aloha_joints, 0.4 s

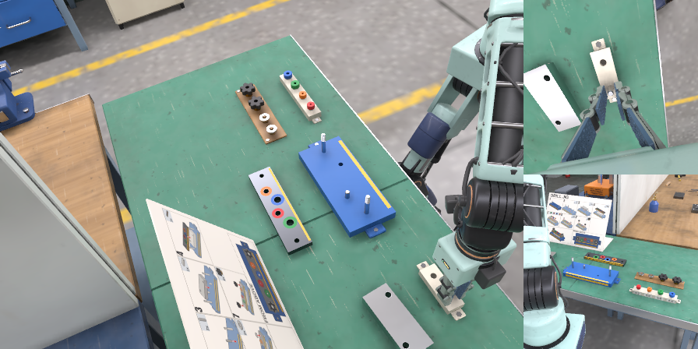R joints -17 47 18 81 -16 54 -36, 541 277 44, 0 0 -100, -97 25 0, 17. Torso joints 328. Camera 927 397 841, -28 -56 -78, -79 59 -13
[-0.296, 0.825, 0.316, 1.420, -0.286, 0.944, -0.636, 0.13, 0.328]

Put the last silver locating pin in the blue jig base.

[-0.295, 0.825, 0.316, 1.420, -0.285, 0.944, -0.636, 0.00, 0.328]
